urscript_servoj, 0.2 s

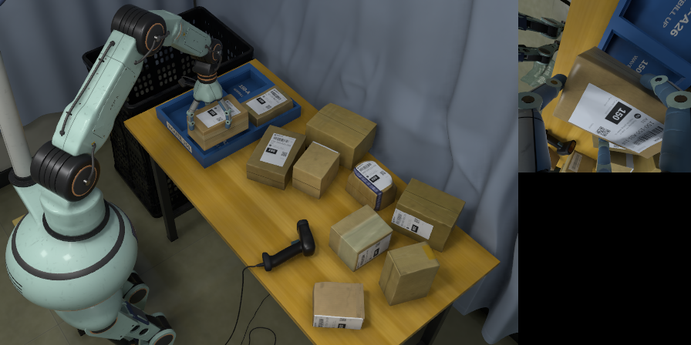R joints -22 46 86 -7 51 27, 493 188 162, -11 -11 -99, 99 -1 -11, 113, tips 0 -65 148, 56 30 147, -57 31 147. Torso joints 306. Base. Camera -182 -999 1467, 39 53 -76, 80 -60 -1
servoj([-0.3828, 0.8013, 1.5089, -0.1222, 0.8899, 0.4699])
rq_move(52)
set_thumb([0.000, -0.065, 0.148])
set_index([0.056, 0.030, 0.147])
set_middle([-0.057, 0.031, 0.147])
set_torso([0.306])
set_base([0.000, 0.000, 0.0000])

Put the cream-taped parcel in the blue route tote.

servoj([-0.4120, 0.8614, 1.4187, -0.1157, 0.9124, 0.4922])
rq_move(78)
set_thumb([0.000, -0.056, 0.149])
set_index([0.037, 0.022, 0.147])
set_middle([-0.038, 0.023, 0.148])
